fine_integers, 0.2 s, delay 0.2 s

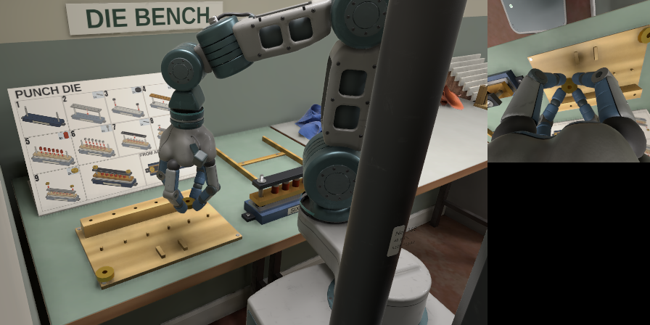R 363 225 93, 1 1 -100, 76 65 1, 23, tips 0 -20 157, 22 0 157, 0 22 158, -21 0 157. Base. Camera -296 411 514, 81 -37 -44, -40 -92 4
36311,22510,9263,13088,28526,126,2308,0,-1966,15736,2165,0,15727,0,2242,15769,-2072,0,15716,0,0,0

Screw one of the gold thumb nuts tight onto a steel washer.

38359,10185,12302,6960,30639,-1,832,0,-1104,15341,927,0,15191,0,879,15133,-741,0,15095,1,0,-1
